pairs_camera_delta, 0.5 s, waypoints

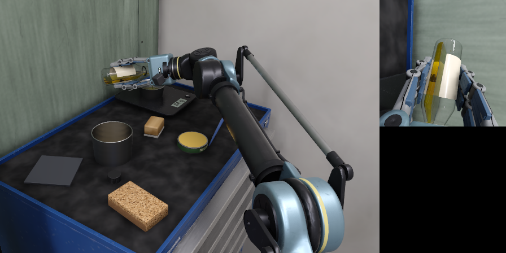R -201 -154 1032, -96 6 27, -12 -96 -24, 48. Camera 515, 6 -86 -51

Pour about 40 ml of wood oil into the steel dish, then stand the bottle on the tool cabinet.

position x=+0 y=+3 z=+1 rotation rx=+1.6 ry=+1.4 rz=-2.2 grip=-11
